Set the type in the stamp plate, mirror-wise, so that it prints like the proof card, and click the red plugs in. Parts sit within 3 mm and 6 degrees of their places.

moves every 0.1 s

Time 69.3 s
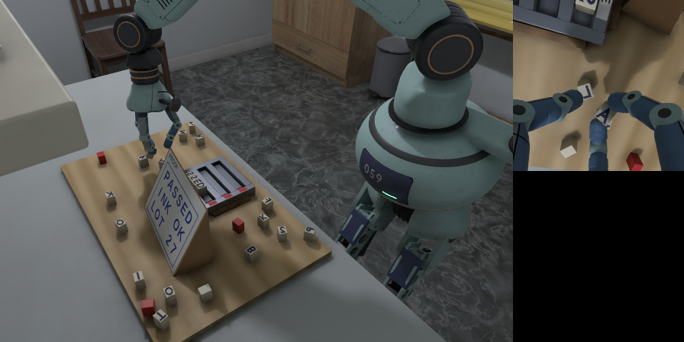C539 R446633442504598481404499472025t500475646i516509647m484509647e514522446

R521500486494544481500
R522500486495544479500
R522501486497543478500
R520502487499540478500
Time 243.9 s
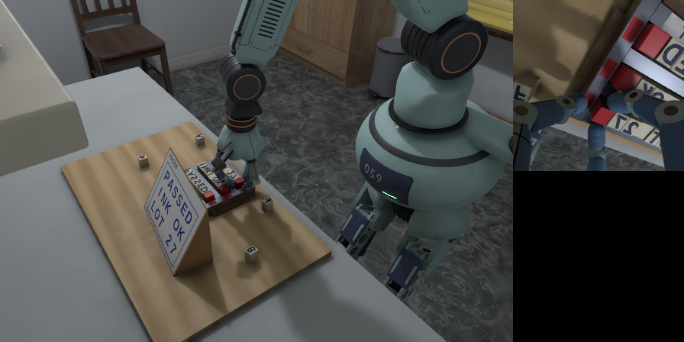C539 R494642421497600504443495582028t500478645i518509644m478511646e535502426

R499498500t500497501i511509503
R499494500t500498501i511508504
R499490500499503500500i511506504
R499487499498507501500
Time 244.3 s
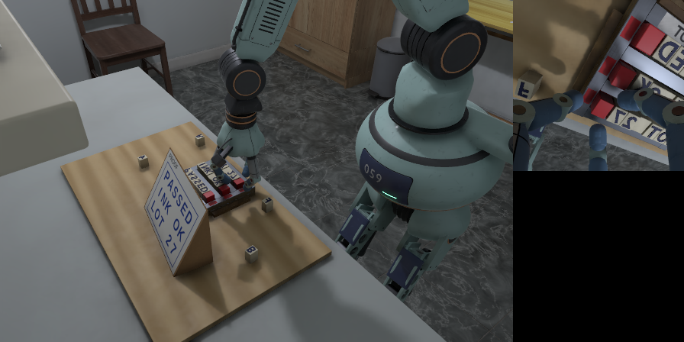C539 R494640421497600504444495583037t500475647i524516647m478512646e537501426

R499487499497514502500m500501501
R500489500495521502500i497497499
R500492500494523502500i494495498
R500495500494520501500i493495498
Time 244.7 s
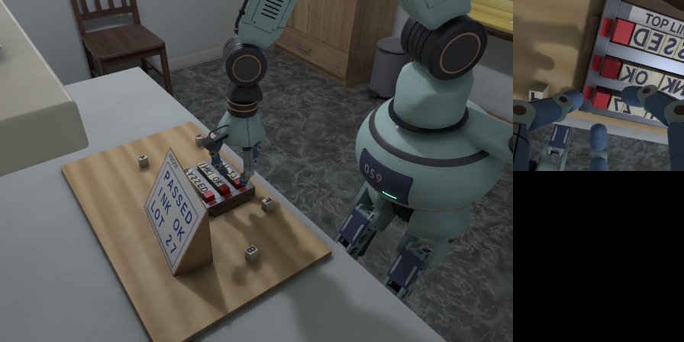C539 R494635420494600498469500595039t500475647i527516648m478513647e540497429

R500500500496514500500
R500504500498507500500
R500504500
R500502500
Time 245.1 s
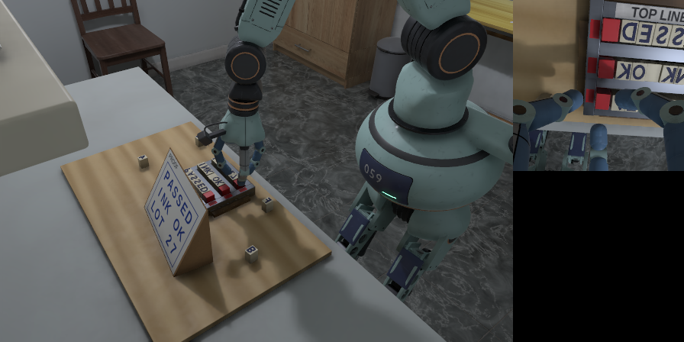C539 R494636420493600495482504598036t500475647i523513647m478513647e540497429

hold
hold
Rt500505500i496497500m505497500
hold
Rt500505500i496498500m505497500
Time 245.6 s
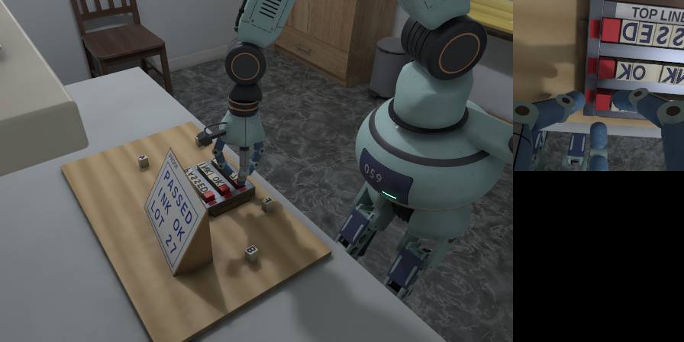C539 R494636420493600495482504598031t500477647i521512647m480512647e540497429

Rt500505500i496498500m505497500
Rt500505500i496498500m505497500
Rt500505500i496498500m505497499
Rt500505500i496497500m506497499
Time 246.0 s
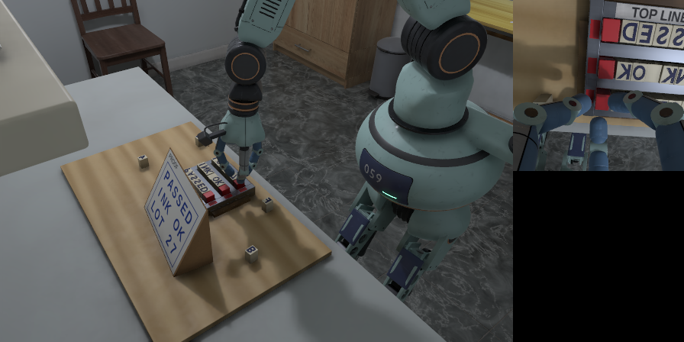C539 R494636420493600495482504598019t500483647i517510647m485508647e540497429

Rt500505500i496497500m505497500
Rt500505500i496497500m504497500
Rt500505500i495498500m504497500
Rt500505500i495498500m505497500
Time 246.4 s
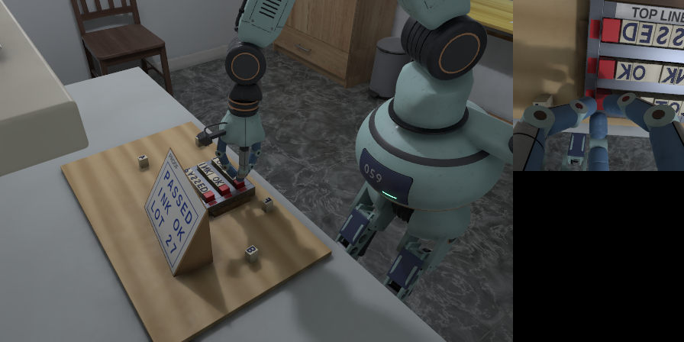C539 R494636420493600495482504598006t500490647i511506647m491505647e540497429

Rt500505500i495498500m505497500
Rt500505500i495497500
R500503500i495497499
R500506500500501501500t500505498i496497498m506496497
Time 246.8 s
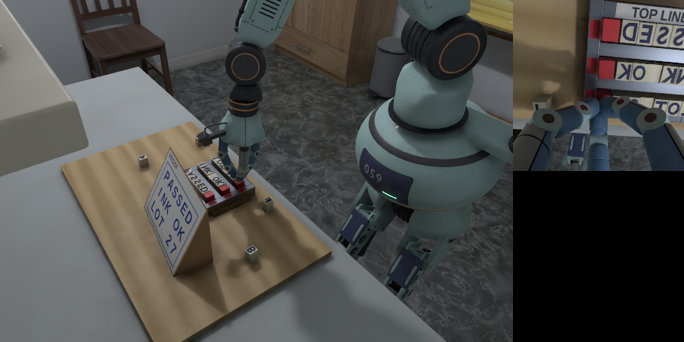C539 R494636420493600495482504598000t500493648i508505648m493504648e539498429

R500508500t500506497i495497497m507496496
R500509501
R500509500i495497497
R500509500t500506497i494496497m506496497
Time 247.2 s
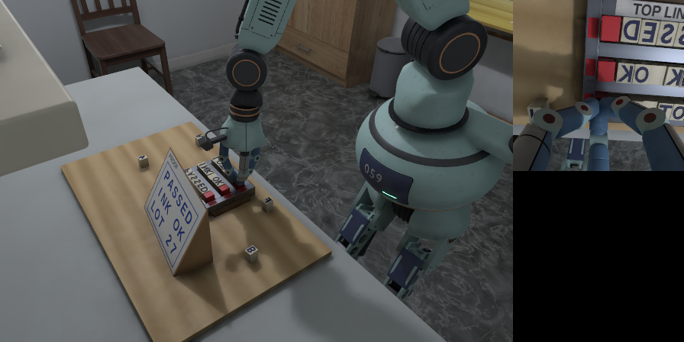C539 R494639420492600495483503598000t500493648i507504647m494503647e538499429

R499511500t500506497
R499512499t500505497m506497498
Rm505498498
hold
R499512498t500505497
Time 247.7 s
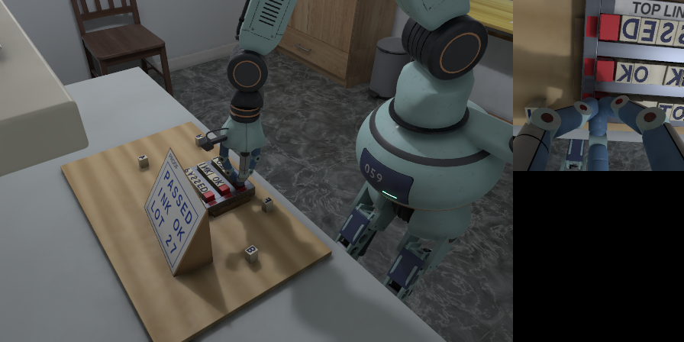C539 R494639421492600495482503598000t500492647i507503646m494502646e537500429

Ri495498498m505499498
R500511498
R500506498i495498498
R500500498
R498496497t500504498
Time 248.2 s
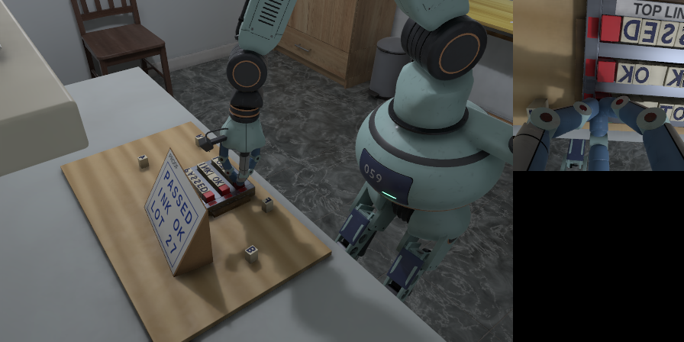C539 R494639420492600495483503598000t500493647i507504647m494504647e538499429

R494493495m505499498
R486494490
R480498486
R483502489
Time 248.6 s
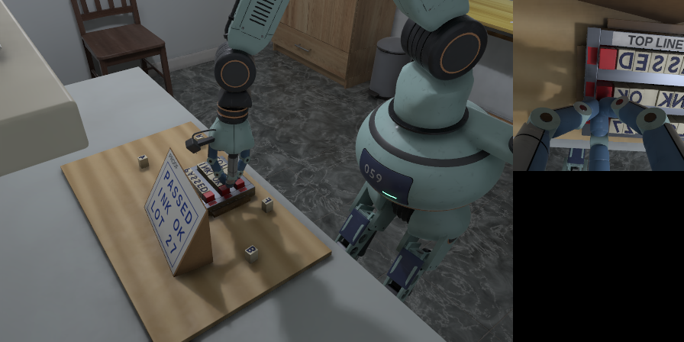C539 R489637416492600495483503598000t500493647i507504647m494504647e537500427

R491504494
R497505498
R500505500
R500506500
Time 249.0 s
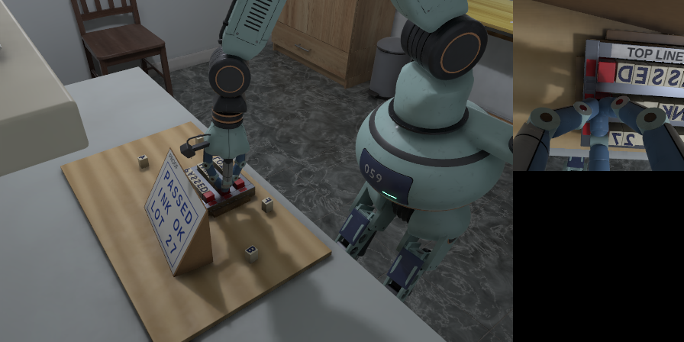C539 R486639415492600495483503598000t500493647i507504647m494504646e535502426

R500508500m505498498
R500510500
R500512500
R500512499
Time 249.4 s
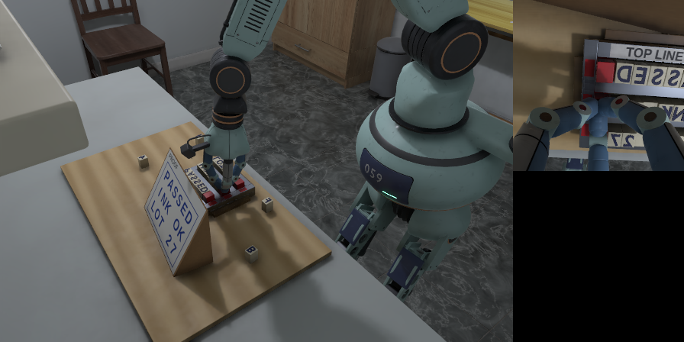C539 R486639415492600495483503598000t500492647i507503646m495503645e534503426

Rm504500499
hold
Rt500504497
R501510499
R501505499m504500499
R500500499
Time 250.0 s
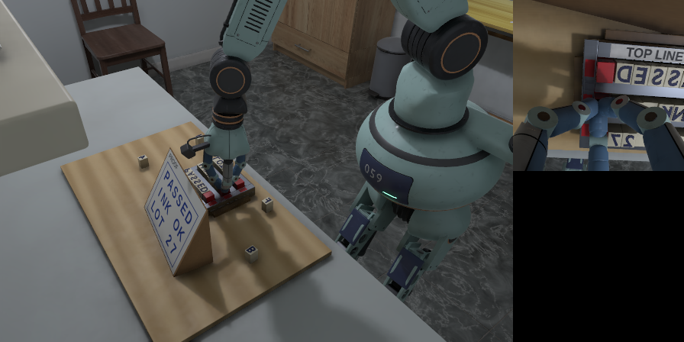C539 R486639415492600495483503598000t500492646i507503646m494503646e534502426

R498496498t500503498m504500499
R495492496
R487493490
R480498486
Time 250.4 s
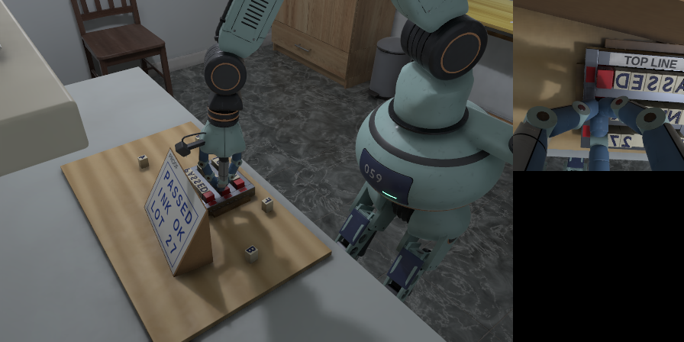C539 R483637413492600495483503598000t500492646i507503647m494504646e535502426

R483503489t500504499
R491505494
R497505498499500500500
R500505500
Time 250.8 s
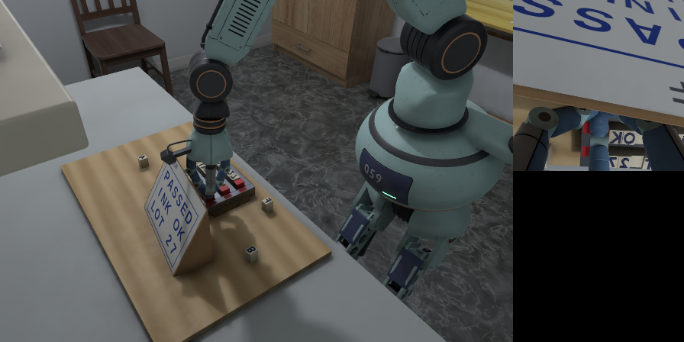C539 R478639409493600495483504598000t500492647i507504647m494504646e532505424

R500506500
R500508500
R500510500
R501512500t500504498
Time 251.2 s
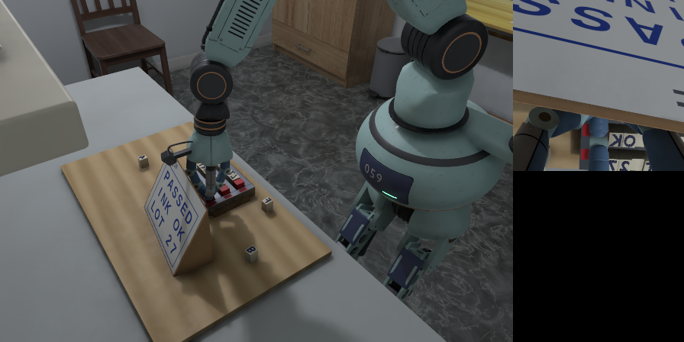C539 R478639409492600495483504598000t500492647i507503646m494504646e531506424

Ri496498498
hold
hold
R500503499t500498499i500501500m499503501
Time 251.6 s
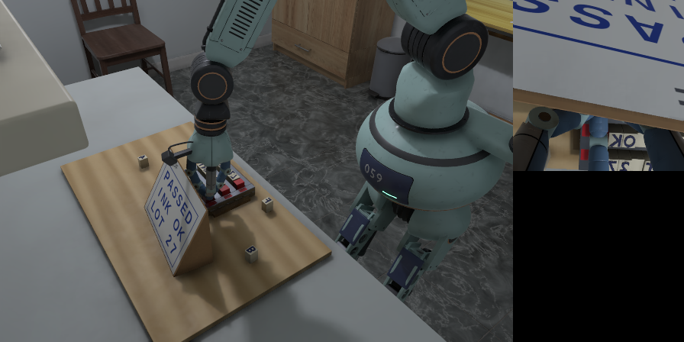C539 R478640409492600495482504598000t500492647i507503646m495503645e531506424

R501495500t500476503i518511504m479514505
R505486505t500458503i539522503m458526504
R510476512499499501500t500452500i543525500m455527500
R512467518498498503500t500467497m468518497
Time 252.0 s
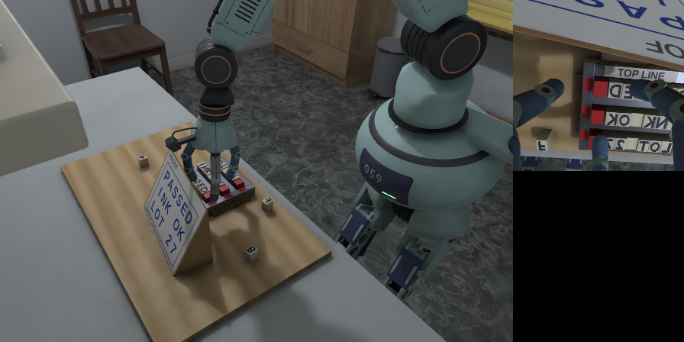C539 R481632413491599493481505598086t500448649i543524649m456528650e536501426

R510462522498498504500i515509497
R504464522498497505500t500495498m495502498
R497470519497497505500m499500499
R493477515497497505500t500501500m500499500
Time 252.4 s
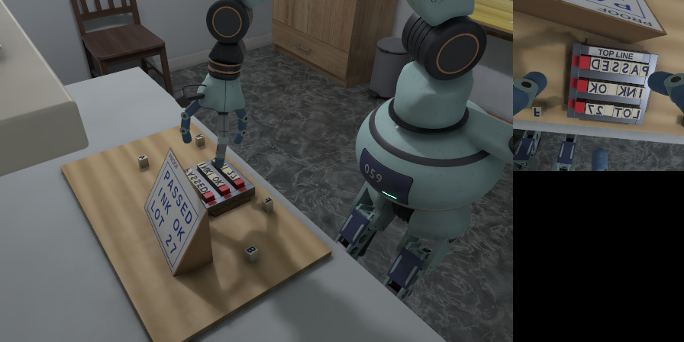C539 R482617421484598488477508597106t500439646i552529647m447532647e548491433

R492483511498498504500m500499500
R492487508499498503500
R493491506499498503500
R496494504499499502500t500501500m501499500
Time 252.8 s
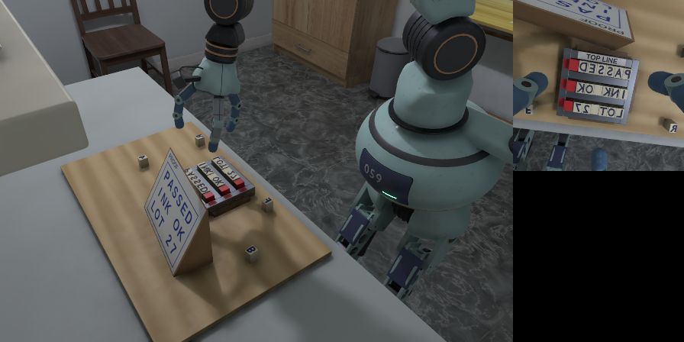C539 R479612424480597486474509596105t500440647i552529647m447531647e552489436

R498496503499500501500
Rm501499500
R499500500
hold
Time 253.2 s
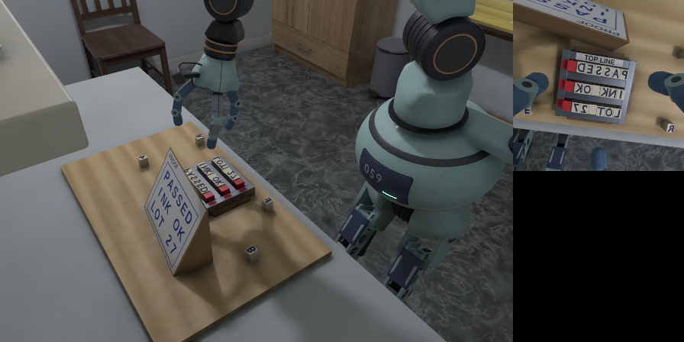C539 R478611425479597485473509596104t500440647i552529647m448530647e552489436

hold
hold
hold
hold
